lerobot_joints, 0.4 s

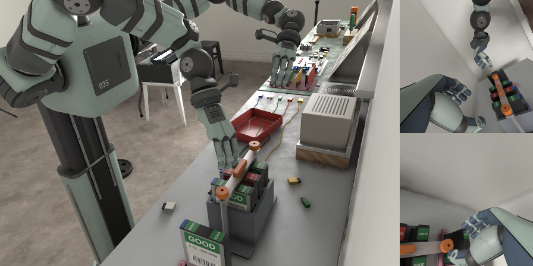R joints 131 0 49 101 70 -8 43, 511 -91 270, -2 4 -100, 74 -67 -4, 41, tips 13 13 104, 18 66 105, 3 66 105, -10 66 102. L joints 123 49 40 84 -2 -56 -74, 530 184 332, -14 -42 -90, -35 87 -35, 41, tips 13 -12 104, 18 -66 105, 4 -66 105, -10 -67 102. Torso joints 815. Base. Camera 758 -570 650, -46 73 -51, 87 48 -11
{"right_j1.pos": 130.6, "right_j2.pos": -0.2, "right_j3.pos": 49.4, "right_j4.pos": 101.3, "right_j5.pos": 69.8, "right_j6.pos": -8.0, "right_j7.pos": 43.3, "right_grip.pos": 51, "right_thumb_x.pos": 12.6, "right_thumb_y.pos": 12.6, "right_thumb_z.pos": 104.3, "right_index_x.pos": 17.6, "right_index_y.pos": 66.1, "right_index_z.pos": 105.4, "right_middle_x.pos": 3.4, "right_middle_y.pos": 66.2, "right_middle_z.pos": 105.0, "right_ring_x.pos": -10.4, "right_ring_y.pos": 66.2, "right_ring_z.pos": 102.3, "left_j1.pos": 123.2, "left_j2.pos": 48.6, "left_j3.pos": 39.5, "left_j4.pos": 84.4, "left_j5.pos": -2.3, "left_j6.pos": -56.0, "left_j7.pos": -74.4, "left_grip.pos": 51, "left_thumb_x.pos": 12.7, "left_thumb_y.pos": -12.4, "left_thumb_z.pos": 104.3, "left_index_x.pos": 17.6, "left_index_y.pos": -66.1, "left_index_z.pos": 105.1, "left_middle_x.pos": 3.5, "left_middle_y.pos": -66.1, "left_middle_z.pos": 105.0, "left_ring_x.pos": -10.4, "left_ring_y.pos": -66.8, "left_ring_z.pos": 102.2, "t1.pos": 815.4, "forward.pos": 0.0, "left.pos": 0.0, "turn_left.pos": 0.0}

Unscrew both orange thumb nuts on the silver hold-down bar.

{"right_j1.pos": 130.0, "right_j2.pos": -3.3, "right_j3.pos": 49.2, "right_j4.pos": 100.1, "right_j5.pos": 70.9, "right_j6.pos": -8.4, "right_j7.pos": 43.7, "right_grip.pos": 50, "right_thumb_x.pos": 12.1, "right_thumb_y.pos": 12.7, "right_thumb_z.pos": 104.0, "right_index_x.pos": 17.6, "right_index_y.pos": 66.2, "right_index_z.pos": 105.4, "right_middle_x.pos": 3.4, "right_middle_y.pos": 66.3, "right_middle_z.pos": 104.8, "right_ring_x.pos": -10.4, "right_ring_y.pos": 66.0, "right_ring_z.pos": 102.3, "left_j1.pos": 118.6, "left_j2.pos": 32.4, "left_j3.pos": 34.5, "left_j4.pos": 71.6, "left_j5.pos": -9.8, "left_j6.pos": -70.6, "left_j7.pos": -91.1, "left_grip.pos": 51, "left_thumb_x.pos": 12.2, "left_thumb_y.pos": -12.2, "left_thumb_z.pos": 104.0, "left_index_x.pos": 17.6, "left_index_y.pos": -66.2, "left_index_z.pos": 105.1, "left_middle_x.pos": 3.5, "left_middle_y.pos": -66.2, "left_middle_z.pos": 104.8, "left_ring_x.pos": -10.4, "left_ring_y.pos": -65.9, "left_ring_z.pos": 102.2, "t1.pos": 815.4, "forward.pos": -0.2, "left.pos": 0.0, "turn_left.pos": 0.0}
